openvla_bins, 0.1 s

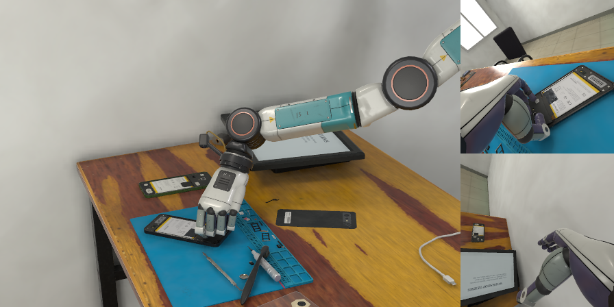R 192 -461 1597, 2 92 39, -91 -14 38, 93, tips 15 -10 122, 21 103 119, 4 105 123, -13 105 119, -28 101 98. L -38 160 1393, -9 90 44, 39 -37 84, 12, tips 17 -25 103, 17 -69 104, 6 -36 86, -9 -31 78, -19 -32 70. Camera 692, -2 -92 -39

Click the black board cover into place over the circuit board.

128 128 128 128 128 128 255 128 128 128 128 128 128 128 128 128 128 128 128 128 128 128 128 128 128 128 128 128 41 128 128 128 128 128 128 128 128 128 128 128 128 128 128 128
